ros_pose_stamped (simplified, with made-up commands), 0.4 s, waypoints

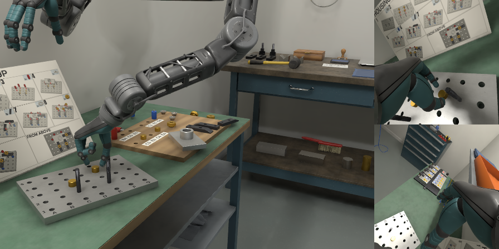R 634 -48 371, 0 0 -100, 100 0 0, 96, tips 15 -12 123, 21 106 124, 4 106 125, -13 107 122. L 531 -8 50, 0 0 -100, -20 98 0, 16, tips 15 -25 124, 15 -68 125, 7 -43 69, -10 -41 61. Base. Camera 1303 565 471, -88 -35 -32, -38 93 1
right_pose: {position: {x: 0.6344, y: -0.0477, z: 0.3706}, orientation: {x: 0.707, y: 0.707, z: 0.000, w: 0.000}}
right_gripper: {position: 0.0960}
right_thumb: {thumb_x: 0.0149, thumb_y: -0.0120, thumb_z: 0.1231}
right_index: {index_x: 0.0211, index_y: 0.1057, index_z: 0.1242}
right_middle: {middle_x: 0.0040, middle_y: 0.1063, middle_z: 0.1253}
right_ring: {ring_x: -0.0125, ring_y: 0.1067, ring_z: 0.1216}
left_pose: {position: {x: 0.5313, y: -0.0078, z: 0.0502}, orientation: {x: -0.099, y: 0.995, z: -0.002, w: 0.002}}
left_gripper: {position: 0.0156}
left_thumb: {thumb_x: 0.0153, thumb_y: -0.0252, thumb_z: 0.1242}
left_index: {index_x: 0.0155, index_y: -0.0682, index_z: 0.1253}
left_middle: {middle_x: 0.0067, middle_y: -0.0435, middle_z: 0.0687}
left_ring: {ring_x: -0.0098, ring_y: -0.0406, ring_z: 0.0612}
base: {forward: 0.0000, left: 0.0000, turn_left: 0.000}

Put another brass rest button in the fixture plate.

right_pose: {position: {x: 0.6344, y: -0.0476, z: 0.3705}, orientation: {x: 0.707, y: 0.707, z: 0.000, w: 0.000}}
left_pose: {position: {x: 0.4920, y: -0.0074, z: 0.1225}, orientation: {x: -0.186, y: 0.983, z: -0.001, w: -0.001}}
left_gripper: {position: 0.0185}
left_thumb: {thumb_x: 0.0153, thumb_y: -0.0232, thumb_z: 0.1242}
left_index: {index_x: 0.0155, index_y: -0.0702, index_z: 0.1253}
left_middle: {middle_x: 0.0057, middle_y: -0.0433, middle_z: 0.0740}
left_ring: {ring_x: -0.0099, ring_y: -0.0405, ring_z: 0.0649}
